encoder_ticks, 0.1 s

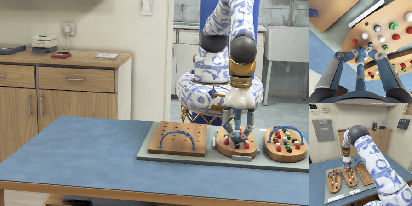R joints -16 50 -12 77 11 53 -116, 616 89 857, 2 0 -100, -48 88 -1, 0, tips 0 -6 146, 6 4 146, -6 4 146. Torso joints 517. Base. Camera 1938 19 1269, -96 -13 -24, -14 99 3
1865,2617,1917,2922,2173,2656,725,0,0,-6,146,6,4,146,-6,4,146,517,0,0,2048

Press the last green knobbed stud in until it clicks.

1866,2628,1919,2918,2173,2653,726,0,0,0,143,-2,0,142,1,-1,143,516,0,0,2048
